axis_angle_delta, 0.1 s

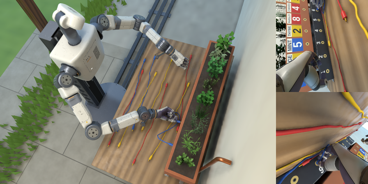R 714 -112 39, 98 -9 -16, -1 84 -54, 1, tips 15 41 125, 24 59 126, 7 55 125, -10 40 66, -21 39 59. L 649 296 90, 57 48 -67, -65 76 0, 16, tips 17 -25 107, 17 -69 108, 6 -43 74, -10 -40 66, -21 -39 60. Base. Camera 800 -553 1422, -26 35 -90, 91 40 -10

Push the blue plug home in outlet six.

right position: 0.7 -0.1 0.0; gripper: 0.0; thumb: 0.0 0.8 -0.4; index: -0.1 -0.6 -0.1; middle: -0.1 -0.5 -0.2; ring: 0.0 0.0 -0.2; little: 0.0 0.0 -0.1
left position: 0.1 0.0 0.0; gripper: 1.6; thumb: 0.0 0.0 0.0; index: 0.0 0.1 0.0; middle: 0.0 0.0 0.0; ring: 0.0 0.0 0.0; little: 0.0 0.0 0.0
base: 0.0 0.0 0.0
